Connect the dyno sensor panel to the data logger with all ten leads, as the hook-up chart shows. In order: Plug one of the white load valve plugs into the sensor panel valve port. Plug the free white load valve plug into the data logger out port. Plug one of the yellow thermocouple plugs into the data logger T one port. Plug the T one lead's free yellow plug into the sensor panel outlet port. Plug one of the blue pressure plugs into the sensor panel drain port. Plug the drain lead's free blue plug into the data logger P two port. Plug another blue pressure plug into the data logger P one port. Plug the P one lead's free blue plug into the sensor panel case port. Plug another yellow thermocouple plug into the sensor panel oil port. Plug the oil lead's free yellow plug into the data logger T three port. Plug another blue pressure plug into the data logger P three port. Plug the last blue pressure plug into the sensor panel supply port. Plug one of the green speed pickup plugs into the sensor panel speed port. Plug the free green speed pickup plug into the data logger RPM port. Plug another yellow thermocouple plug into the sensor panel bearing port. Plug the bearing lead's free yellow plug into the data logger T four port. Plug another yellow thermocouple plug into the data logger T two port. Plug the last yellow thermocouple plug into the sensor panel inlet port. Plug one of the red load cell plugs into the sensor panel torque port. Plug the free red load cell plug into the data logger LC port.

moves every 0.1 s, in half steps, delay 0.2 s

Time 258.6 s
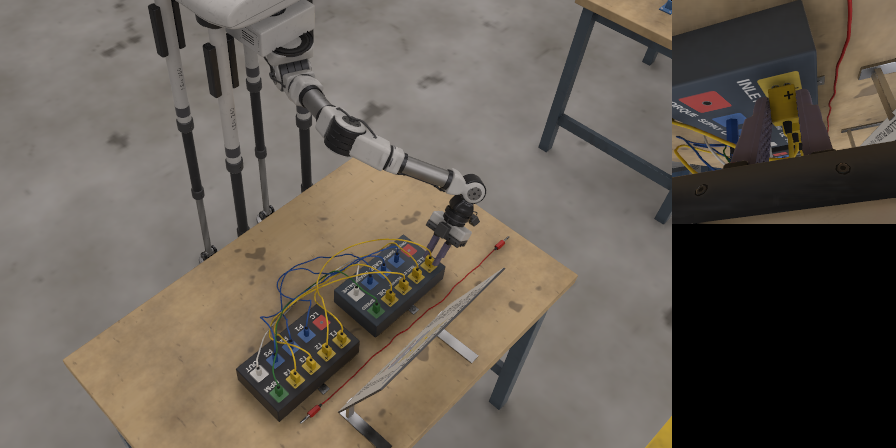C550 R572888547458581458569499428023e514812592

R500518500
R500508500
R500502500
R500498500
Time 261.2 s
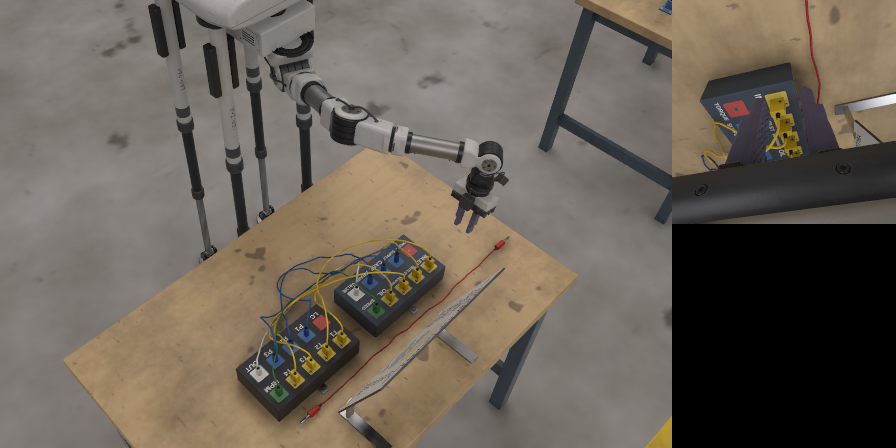C550 R595864558488599488569500428029e516804594

R565560522550500448500
R558566523549500447500
R551570522546500450500
R546574522543500455500
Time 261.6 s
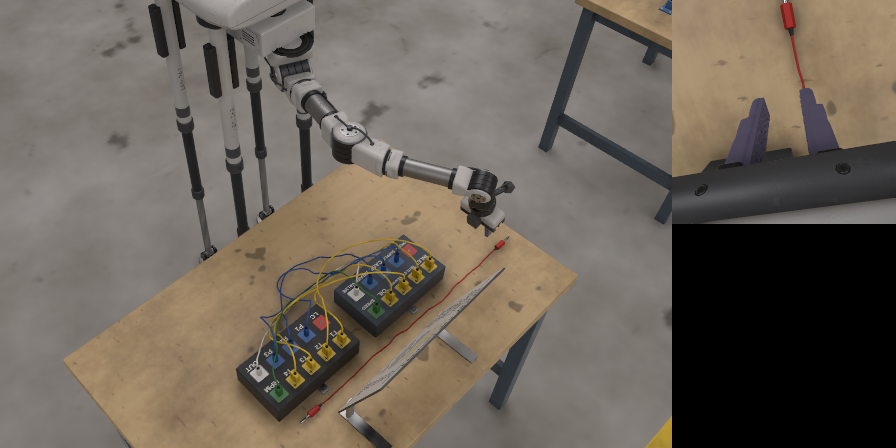C550 R610874563523595523570500428029e516818592

R539574523535500464500
R531570522524500476500
R523554517511500486500
R516538512
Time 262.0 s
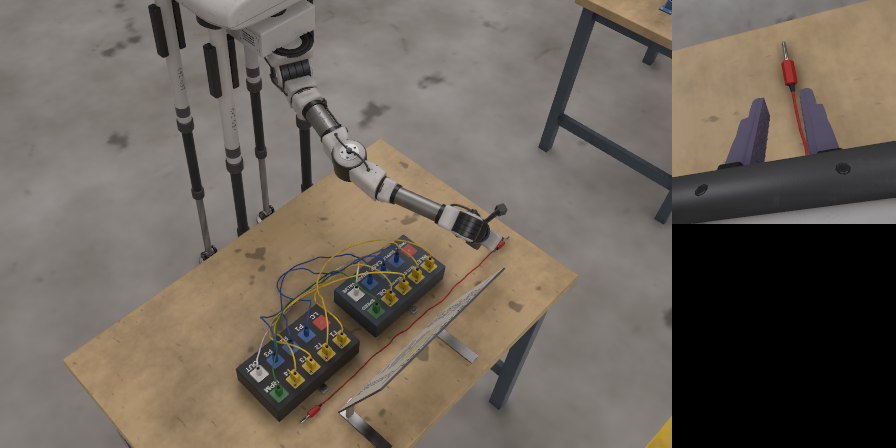C550 R618888568547575546570500429029e517836594

R507520507
hold
hold
hold
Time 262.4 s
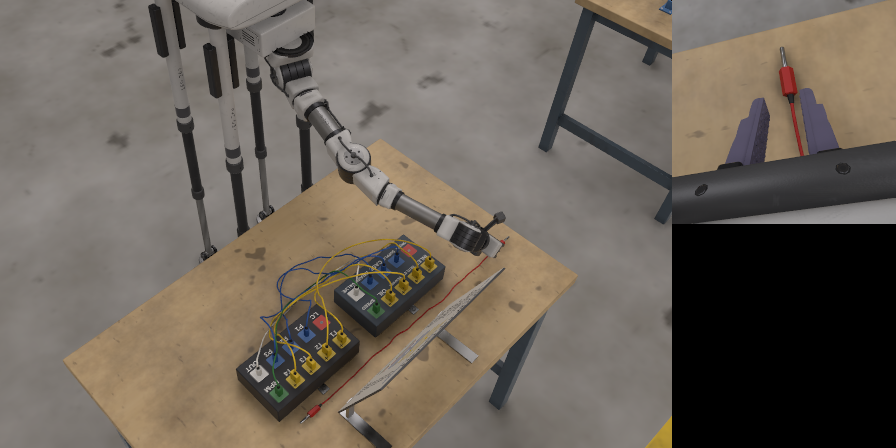C550 R621895570550572549570499429029e520842596

R503506503501508499510
R504512507504518496500
R507518510507526490500
R510518510508532489500
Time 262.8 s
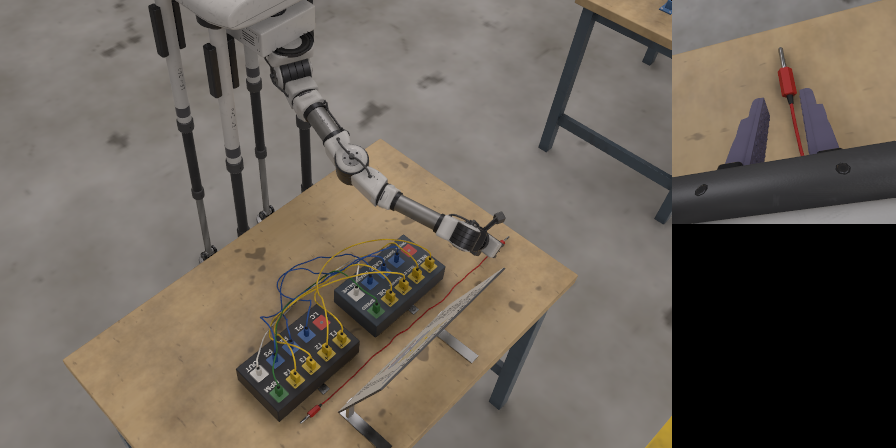C550 R621895570551572548569499427029e519842596

R513518510510534487500
R513516510511534486500
R513516507510528487500
R513516507508522489500
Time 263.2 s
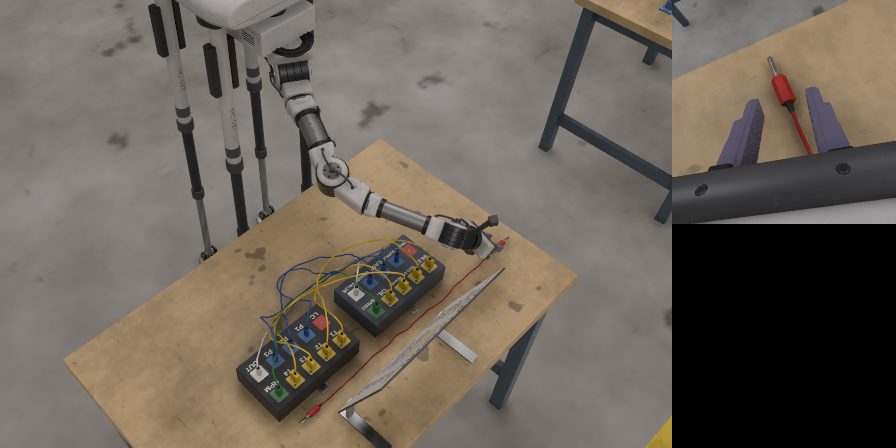C550 R623899573565565539553499415039e506850592

R513514507504512493500
R511514508
R510512504
R509512503
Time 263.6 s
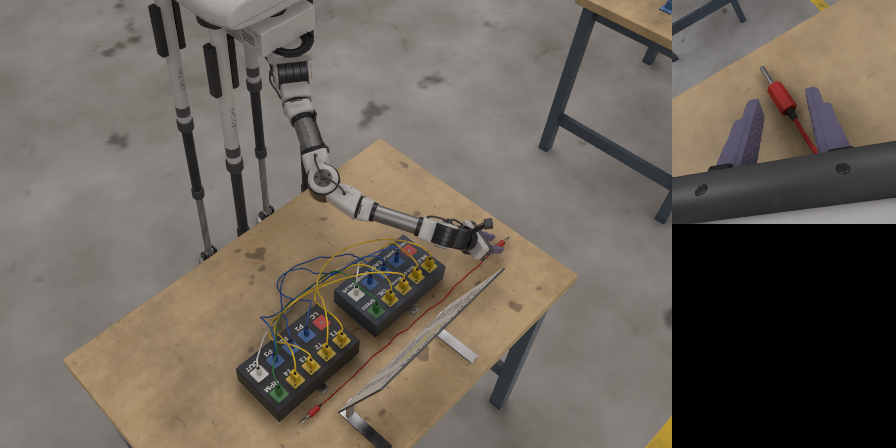C550 R626903574575558532538500408039e500857592

R507510504
R507508504
R506508503
R506506503
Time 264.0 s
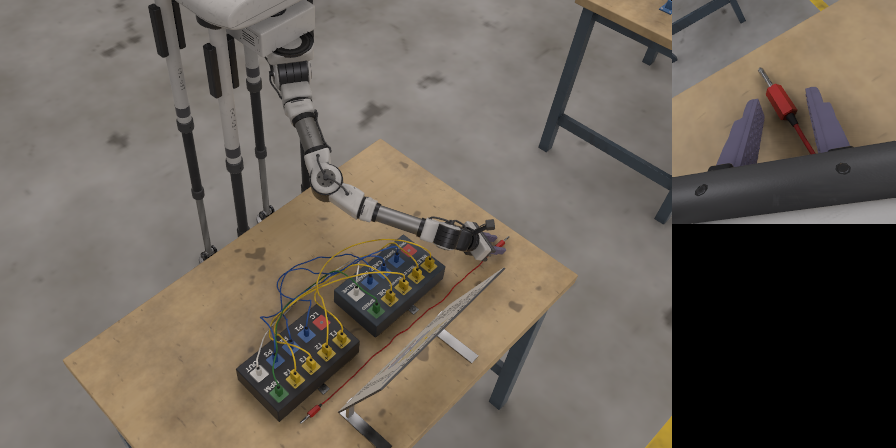C550 R628905575575558532539500408039e502858593

hold
hold
R500500500500500500461
hold
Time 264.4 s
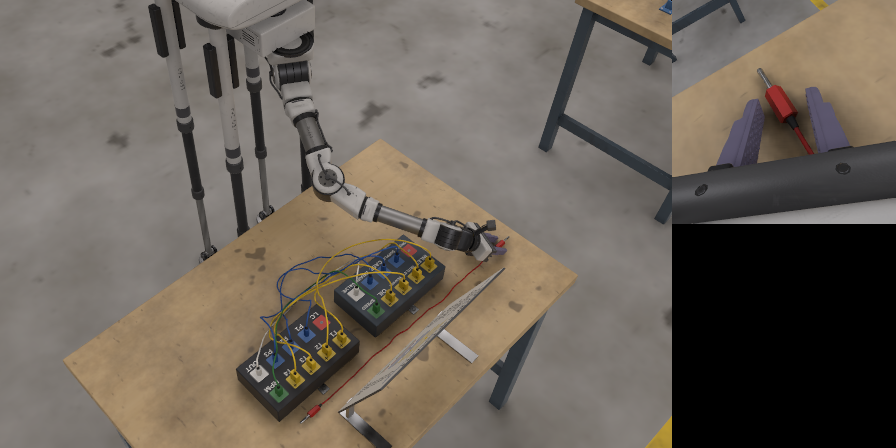C550 R629906576575558532538500408039e503858594

hold
hold
hold
hold
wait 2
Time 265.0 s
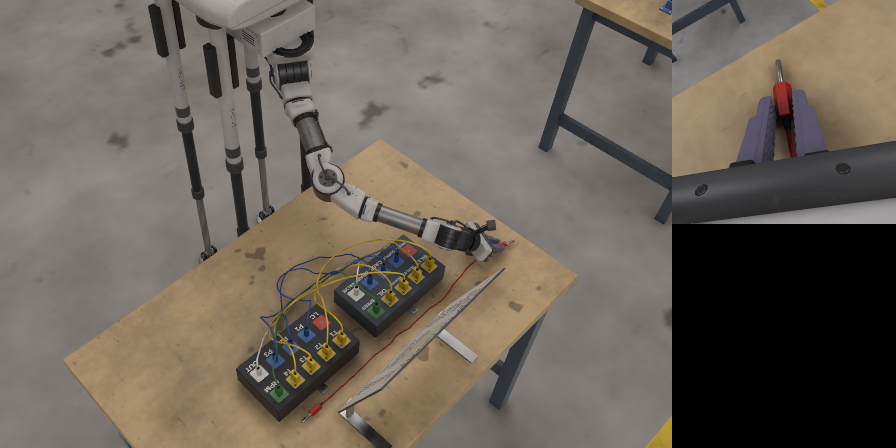C550 R629906576575558532538500408016e503858594

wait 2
R511488511
R523474522500502500500
R540462542500506500500
R550458554500510500500
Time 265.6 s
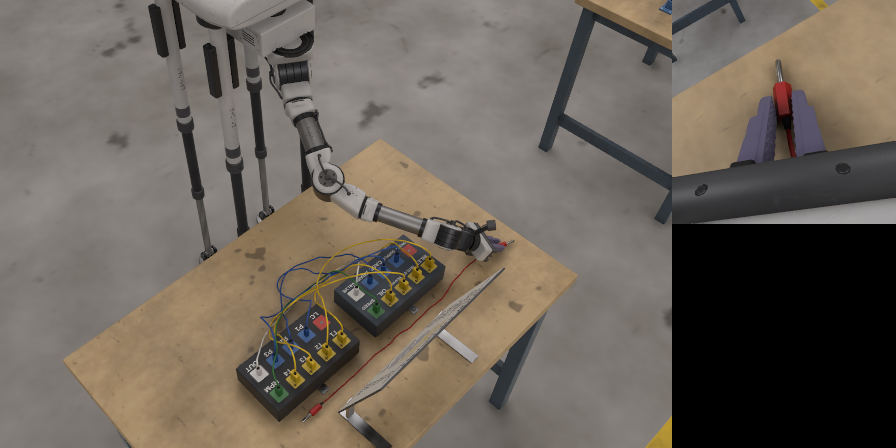C550 R629905576575558532538500408016e503858594

R562458577500514500500
R566462589500518500500
R565470602500518500500
R561476607500518500500
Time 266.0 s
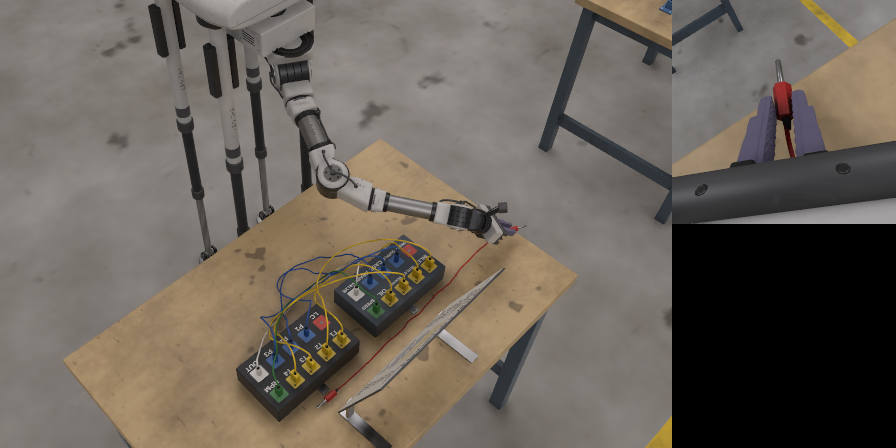C550 R639897587577558527533500405016e506852593

R554482614501516501500
R547486618501512501500
R540490620501508501500
R536492621
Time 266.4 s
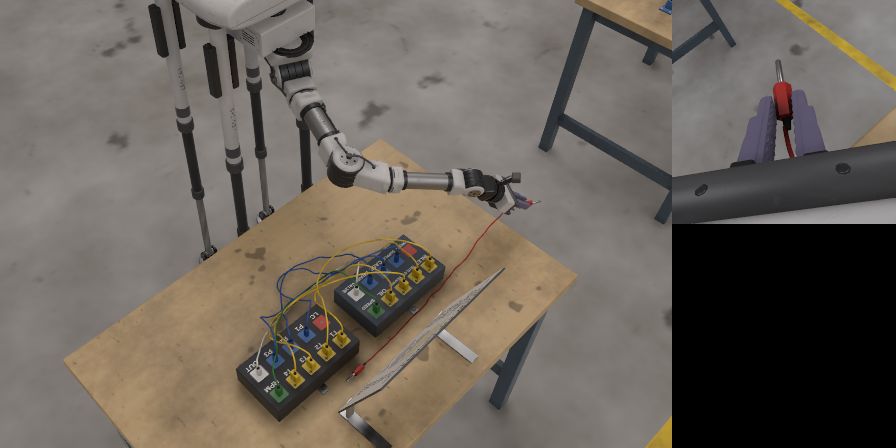C550 R651892608580558517521500402016e516839593

R530492624501500499500
R526494625501496499500
R523494626501492499500
R520496628500488500500
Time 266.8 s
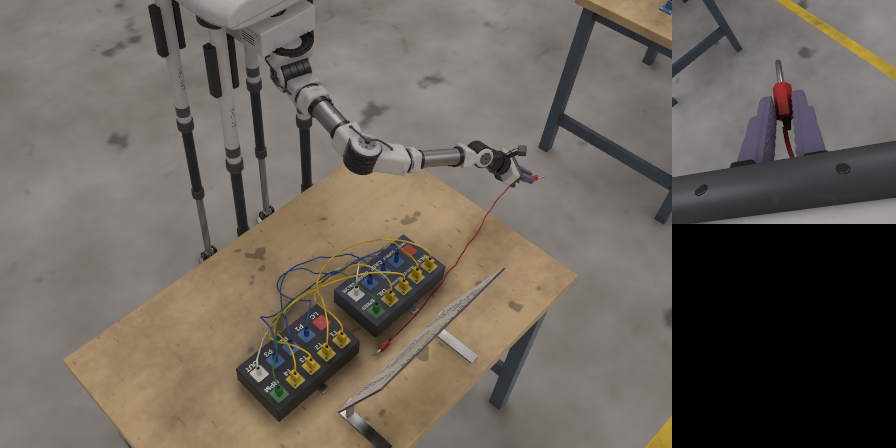C550 R659890632580558515518500402016e527835599

R516496630500486500500e547506543
R512498631500482500500e546502545
R509498631500480500500e545500546
R506498631500480500500e545500549
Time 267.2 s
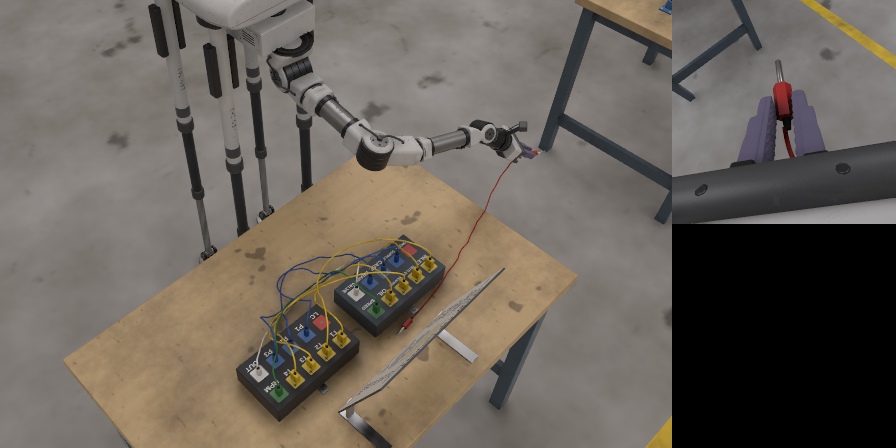C550 R663889658579558521525500403016e536839607

R503498631500482500500e546496553
R499498630501482499500
R498498626501482499500
R496500619500482500500
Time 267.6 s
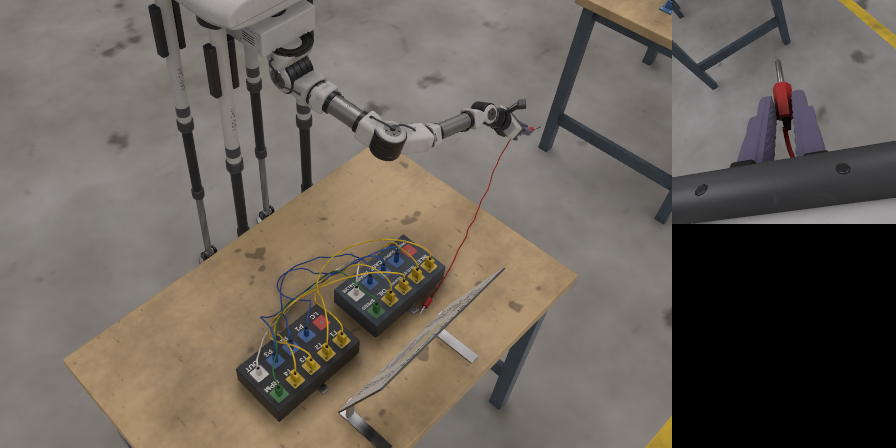C550 R664889681576558530536500407016e545839617

R497500603500486500500
R496500585500488500500
R497500561500492500500
R496498541500494500500
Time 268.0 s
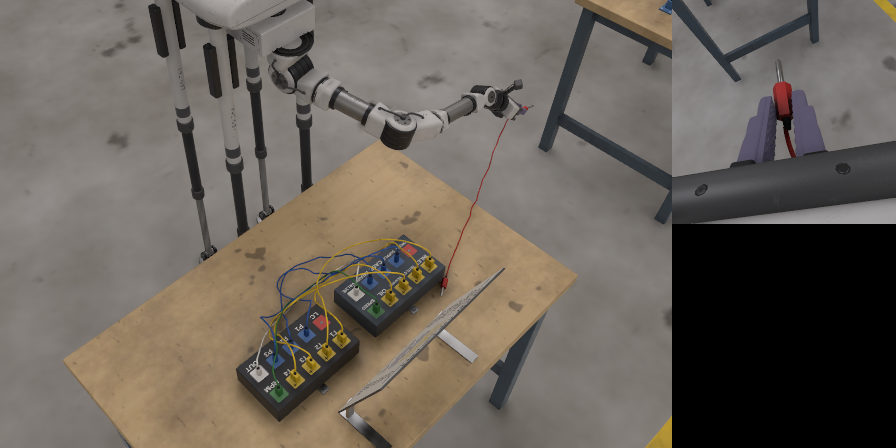C550 R664889708571558540548500413016e553839628

R499498521
R499500507
R500500500
hold
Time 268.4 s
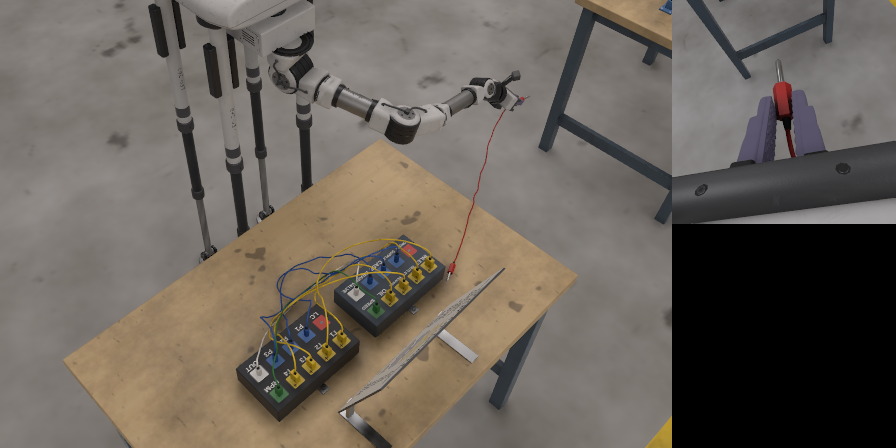C550 R663889717570558543552500415016e555839633

hold
R493484487
R483468472e488472466
R470450454e477464447
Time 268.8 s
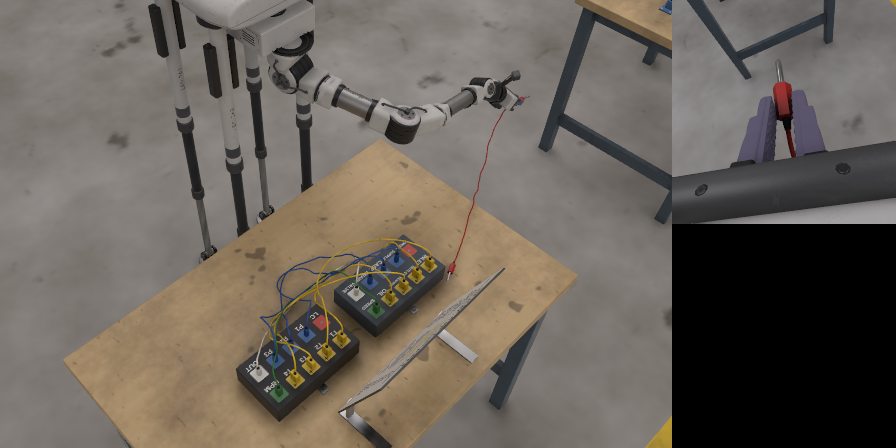C550 R663889717570558543552500415016e555839633

R458440443499500501500e466456434
R448432427493498502500
R441428415484494499500
R435430406474490495500
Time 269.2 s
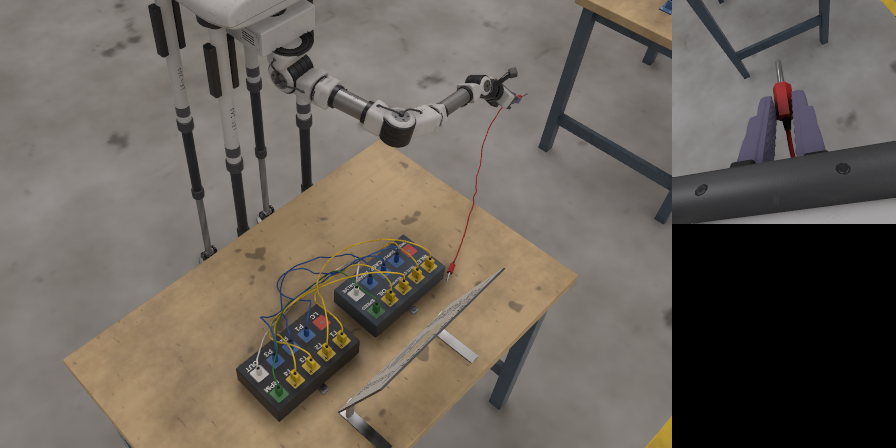C550 R658880709570558543552500415016e551833624

R433438402467488493500e435412432
R432448401460486495500e431404442
R433454399455484495500e427400452
R432462398452480495500e422406460
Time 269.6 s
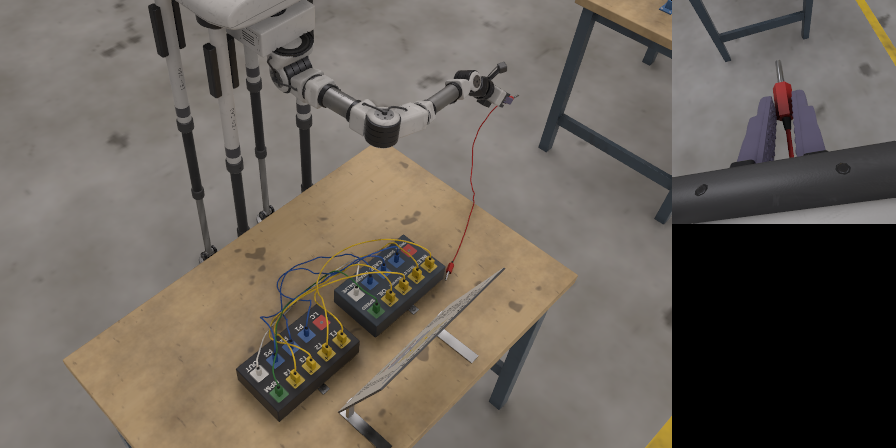C550 R644865689570562536557483419016e539819608

R433462396450478497500e417406467
R433468396450478499500e419434469
R433472396449478501500e419462466
R433478396448476502500e422490463
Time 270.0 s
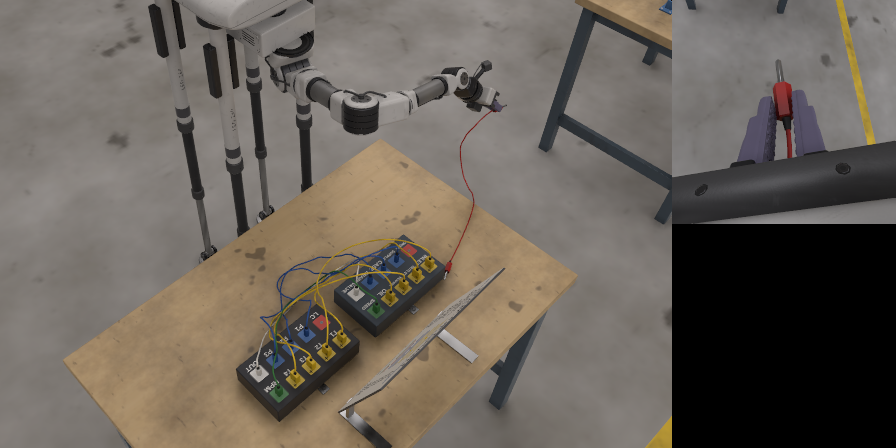C550 R630857668568570523565457438016e523800600

R435480395448474502500e422490469
R433484396448472505500e422496472
R433488396446472507500e423490479
R433490396448470511500e426502479
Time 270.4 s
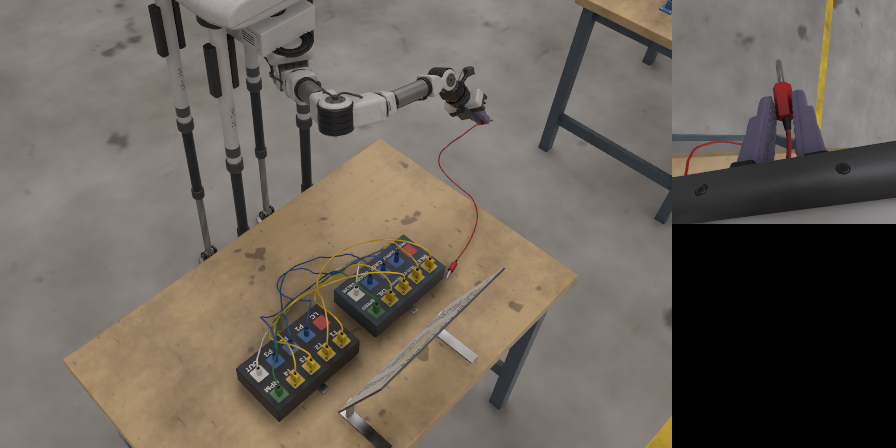C550 R617852648564576509574441468016e507795593

R435492395449470512500e425492486
R432496395451470514500e426502487
R432498395449472515500e428504488
R432502395452472518500e428498494
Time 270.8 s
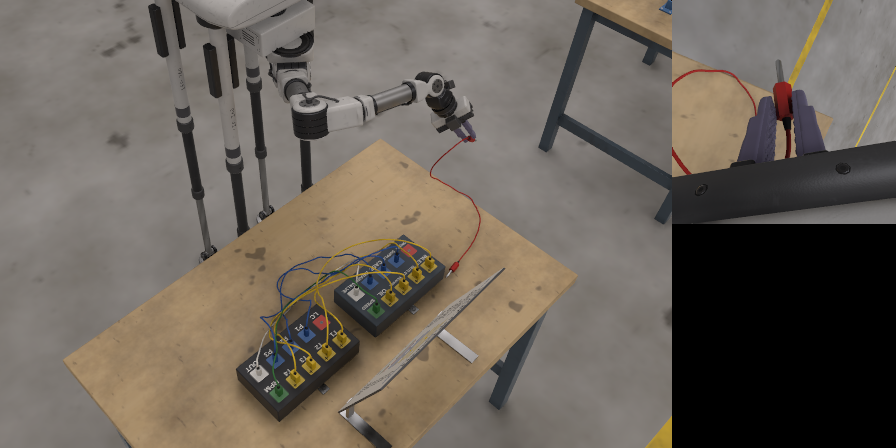C550 R604850627559581494581441505016e492795589

R432504392454472519500e429504495
R429508392458472520500e426514495
R429512392461472520500e428508500
R429518392462474522500e429494507
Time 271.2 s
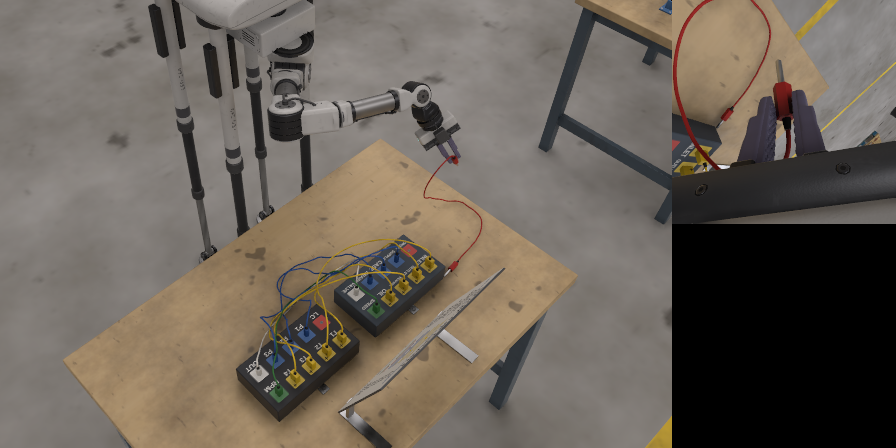C550 R591850609553582480583456535016e477795587

R428524391462476522500e432488512
R429532392466478520500
R429540392472480520500
R435552401479484516500
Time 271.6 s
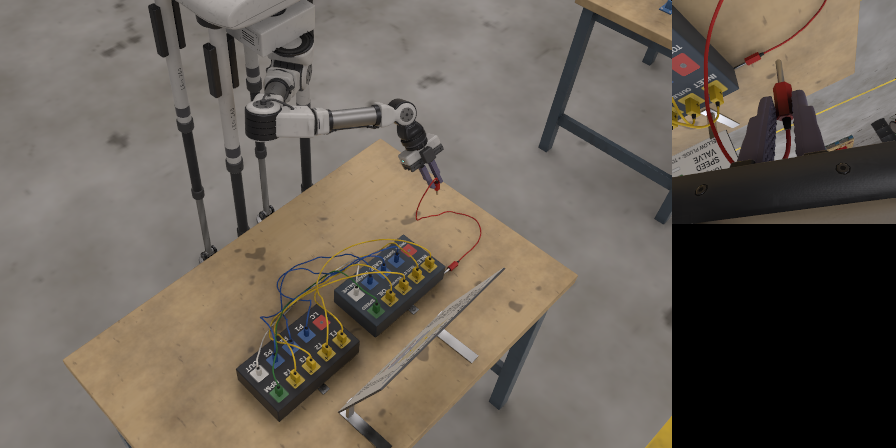C550 R575855585545582465578483561016e462795588

R442562413485490513500
R457568436492494506500
R471566458
R483554478
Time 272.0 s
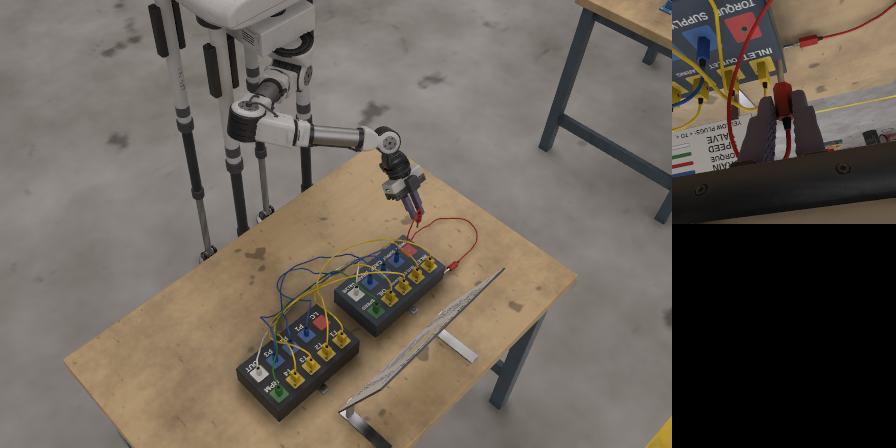C550 R563865566540582459572500569016e451798589

R491538489
R497520494
hold
R500500500
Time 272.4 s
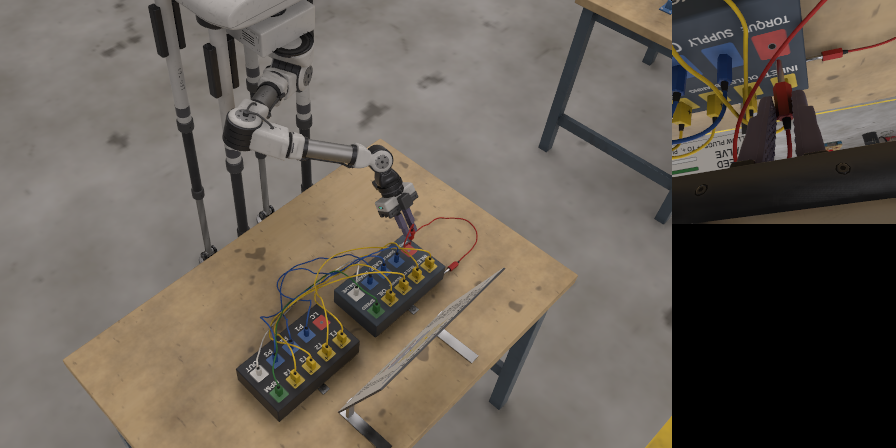C550 R559875562540582459571500570016e448804589

hold
hold
R500506497499502501500
R499514496499502504500
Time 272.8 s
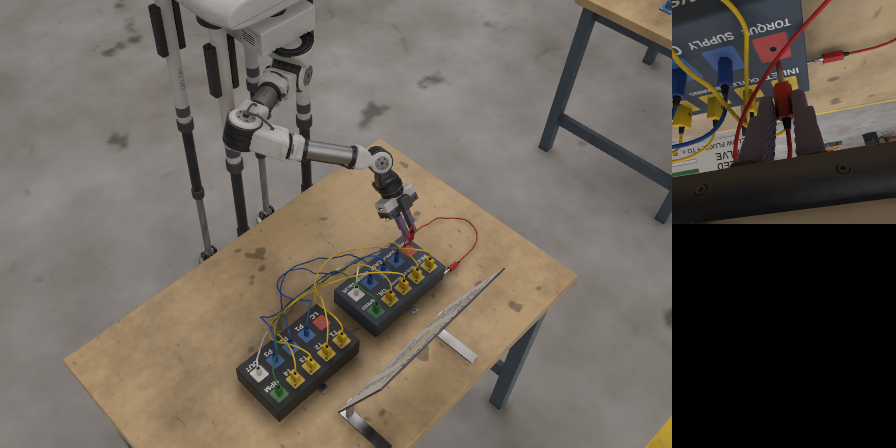C550 R559876561540582459571500570016e448804589

R499518496
R499518499
R499518501
R500516500
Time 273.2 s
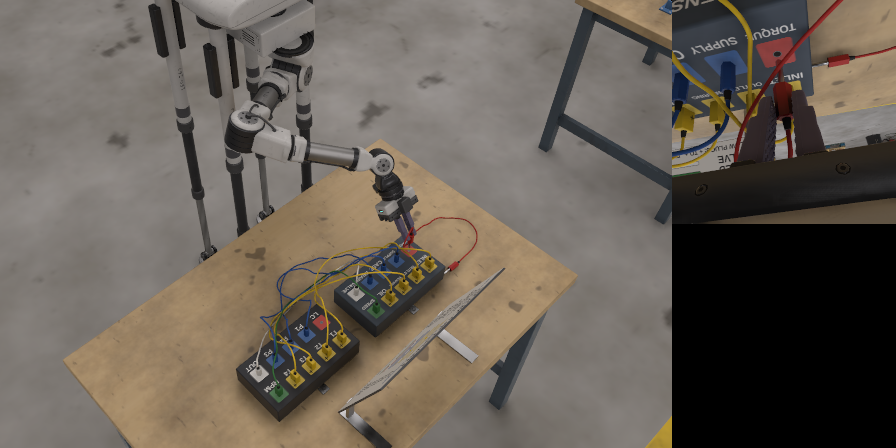C550 R559878561538582458572502569016e449805588

R500514500
R500512500
hold
hold
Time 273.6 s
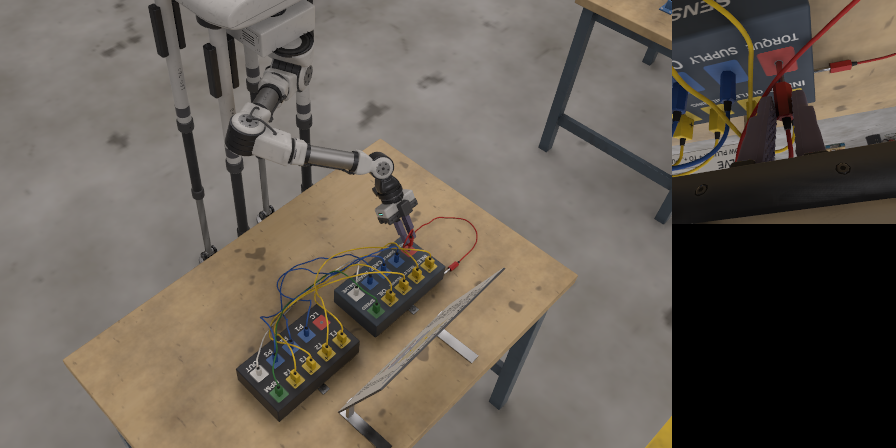C550 R559881561539582458572502569016e450807588

R500500500
hold
hold
R500508500
R500516500
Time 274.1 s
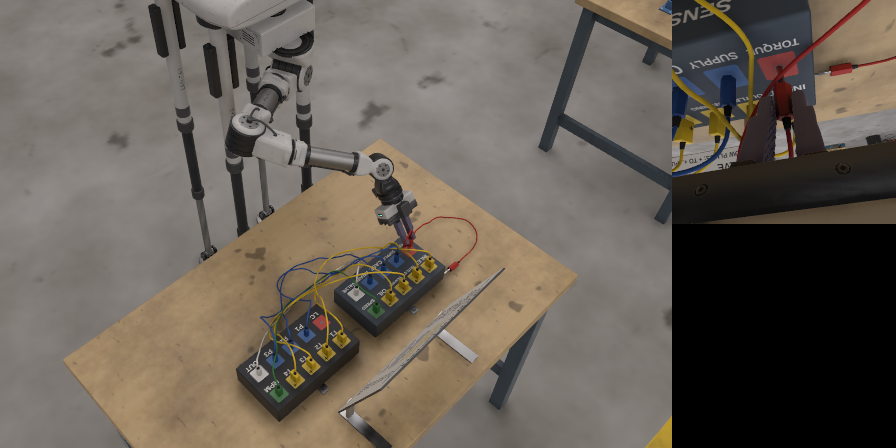C550 R559882561538582458572502569016e450807587

R500522500
R500526500
R500530500
R497532500
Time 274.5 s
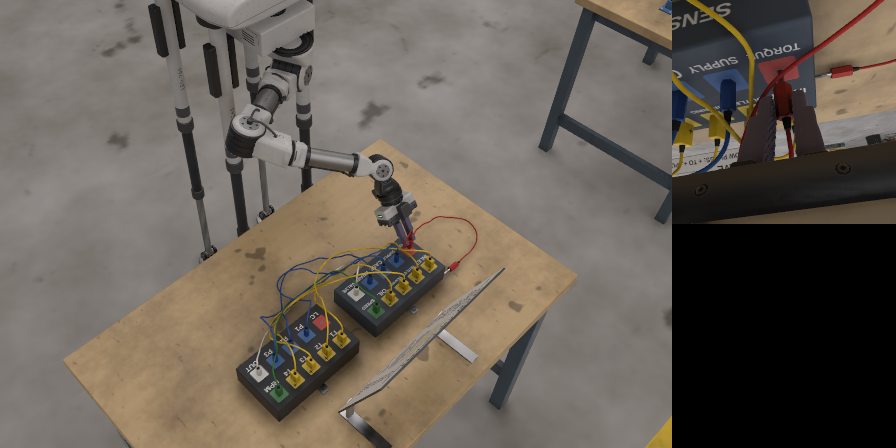C550 R559884561539582457572502569016e450809587

R497538500
R497540500
R499528501
hold
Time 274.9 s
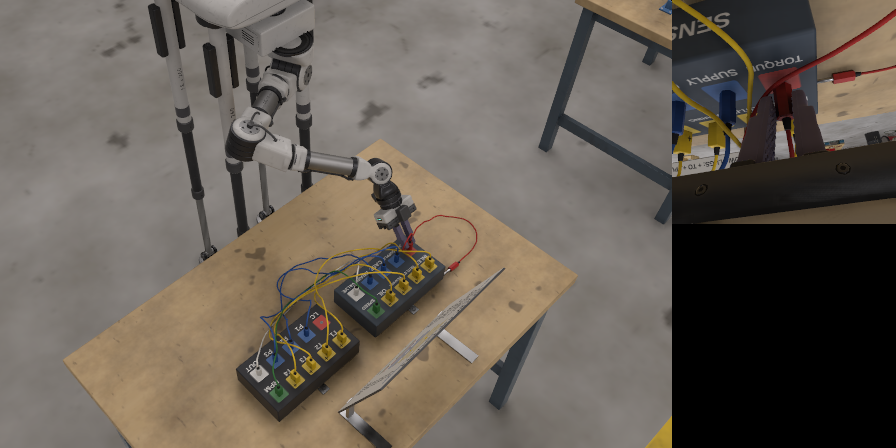C550 R559887561540581456572502569016e450812587

R499514501
R499504501
R499498501
R499494501
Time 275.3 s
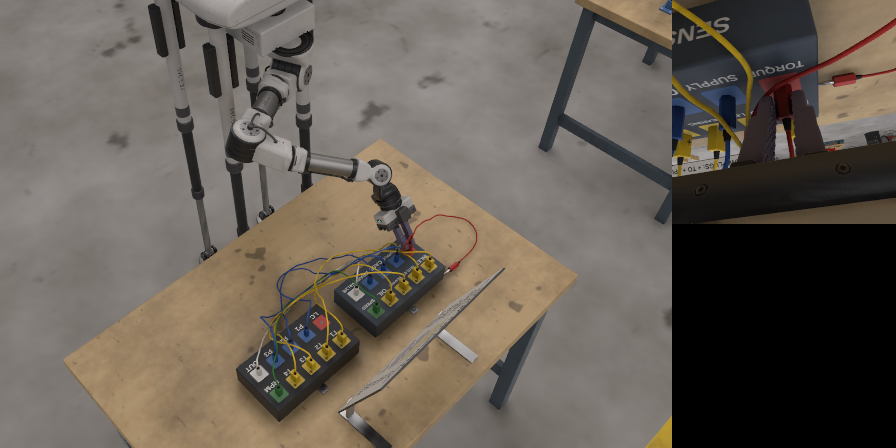C550 R559888561540581456572502569016e450812587

hold
hold
R500498500
hold
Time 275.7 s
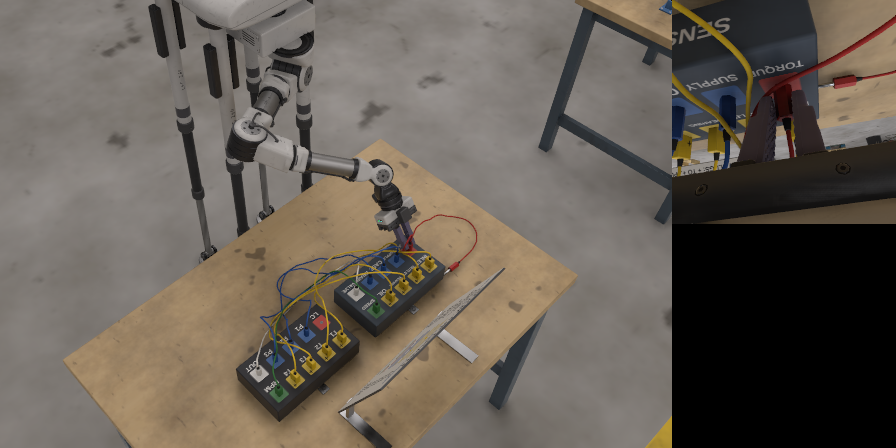C550 R559888561539582458572502569016e451811587

hold
hold
R499498501500500500516
hold
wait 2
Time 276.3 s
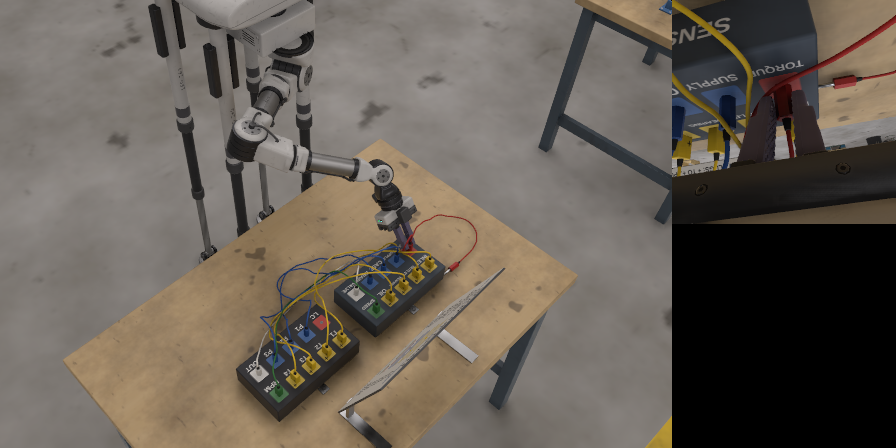C550 R559888561538582458572502569016e451811587

hold
R496488501
R490470507
R485450516
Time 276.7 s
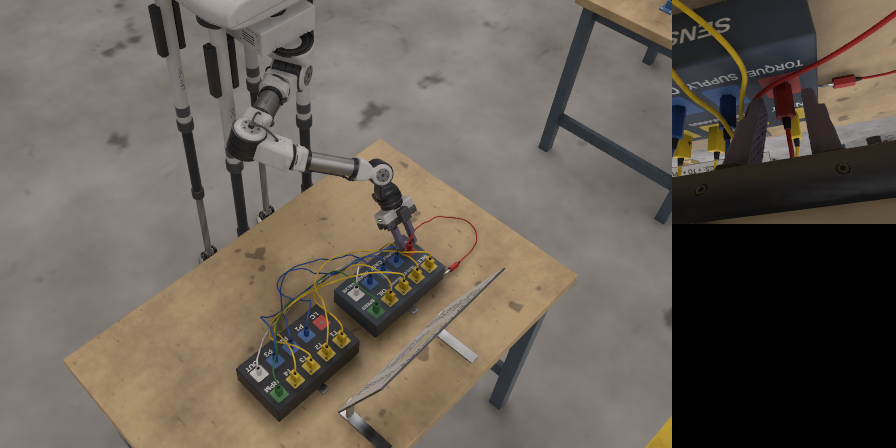C550 R559888561539582458572502569032e451811587

R479436522
R475416529
R471402533500500500497
R481392531501510499500e469464523
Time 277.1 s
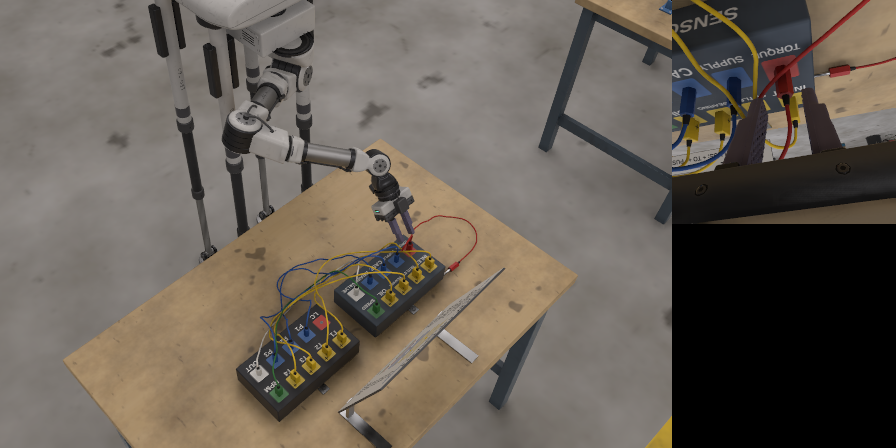C550 R556879563539582458572502569032e447804589

R498392525506522494500e490484510
R517410517513538490500e523486497
R531430508517554486500e549500481
R540450505518564481500e565510474
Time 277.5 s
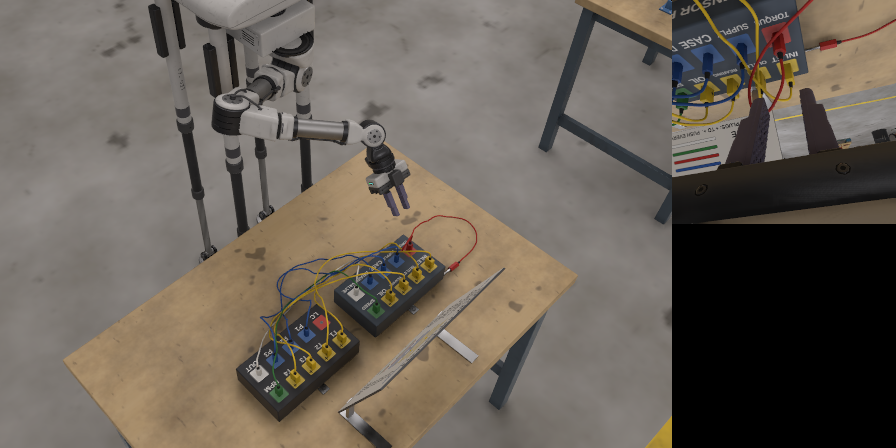C550 R553858569537582456577500564029e441796594

R541464504517566480500e570504476
R541474501512566479500e575492483
R542480499511568477500e576488487
R544488498511568477500
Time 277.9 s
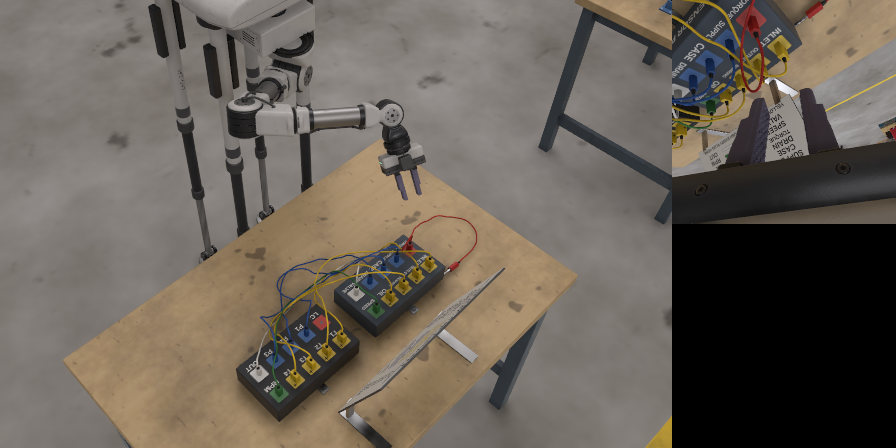C550 R559847571528583453595484528029e453795590

R544494498510568476500
R541500498507568476500
R540502499504566476500
R538506498502566475500
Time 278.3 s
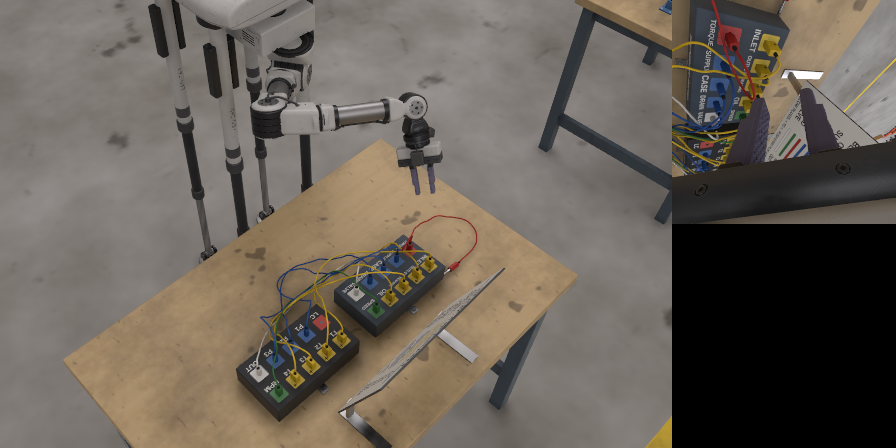C550 R567844570519583448595470487029e468793588

R537510497501566473500
R534514497500568472500e565520499
R533516498497566472500
R533518498497566472500e564508509
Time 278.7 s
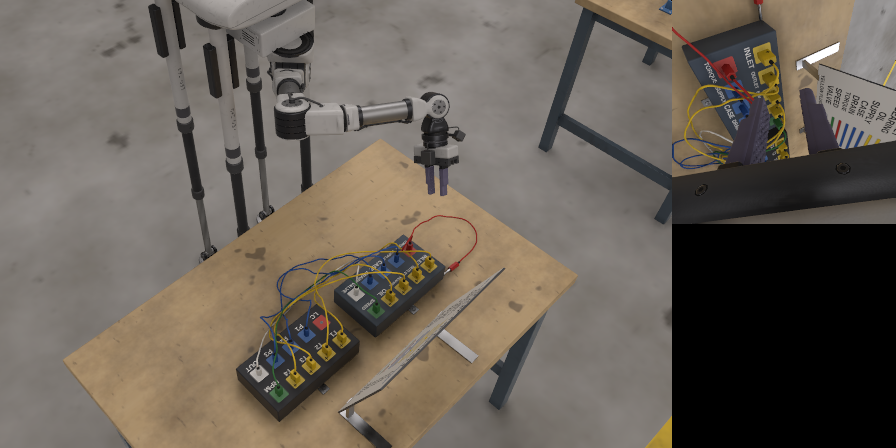C550 R575844570508582444572456446029e482794588

R533518498494566472500
R530518498492566470500
R528524497490564470500
R527526495487564471500
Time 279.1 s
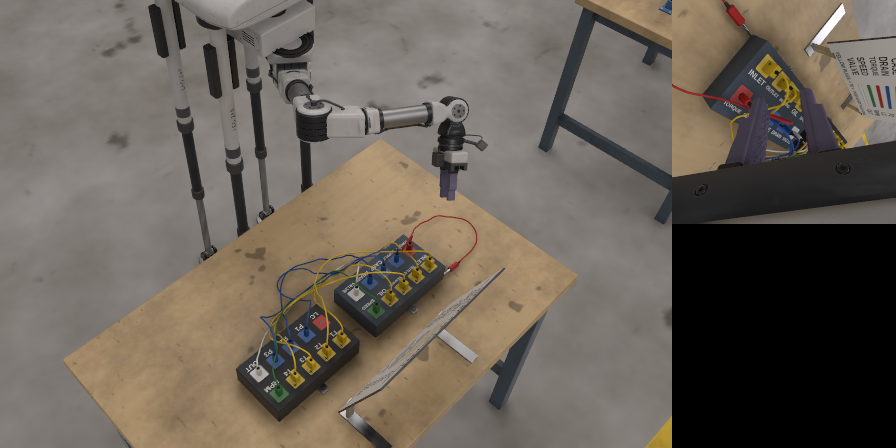C550 R582848569496580441525443422029e495797589

R525528497485564469500
R524528498484562468500e557508519
R523528497483562469500e553508520
R523528497481562468500e553504523
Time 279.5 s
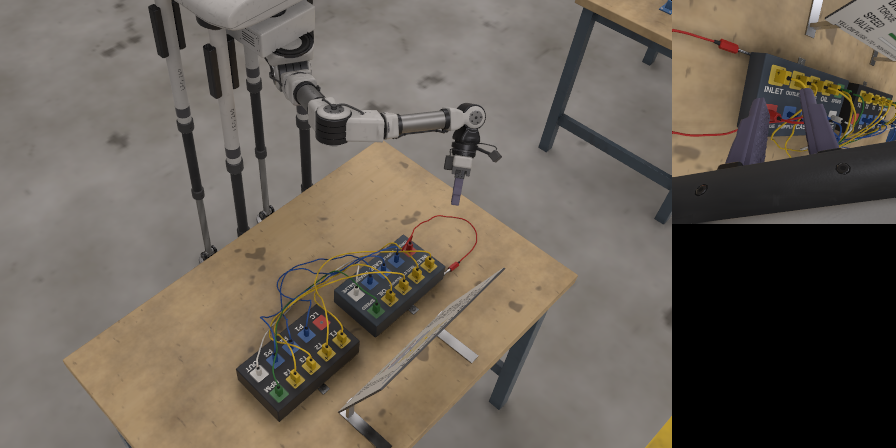C550 R588853569485577438477436426029e507802591

R521534498478560468500e553504526
R520534497475560468500e549504528
R518536498475558468500e551514527
R517538497474558466500e549516528
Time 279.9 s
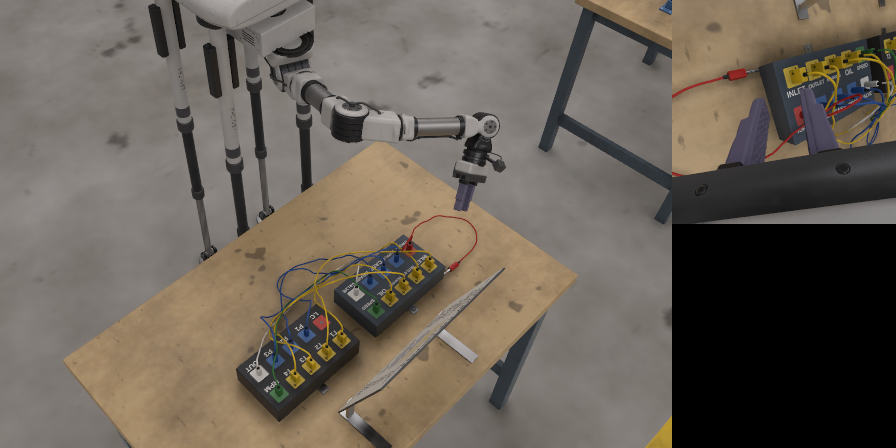C550 R592859568475573436437438454029e518803596

R517540497473558468500e550526529
R515542496470556468500e551522533
R514546494468556467500e551530533
R513548493466554467500
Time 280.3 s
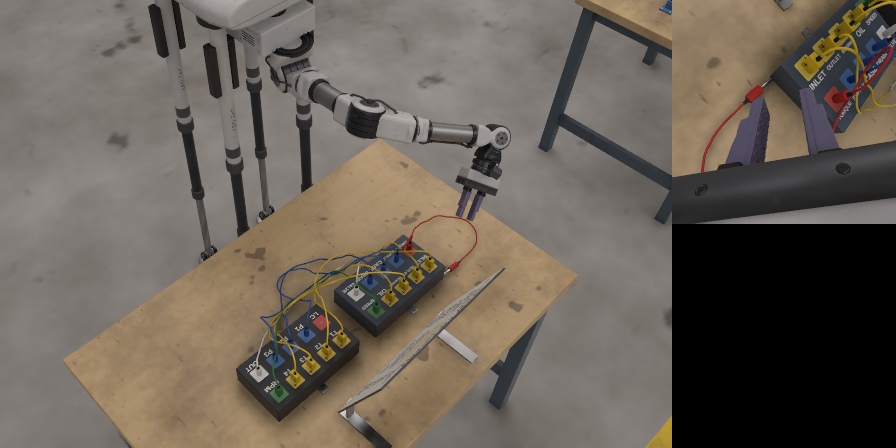C550 R596866567465568435413451495029e528806601

R511552494467552468500
R510558493466550469500
R507562490467546471500
R501566487471534478500
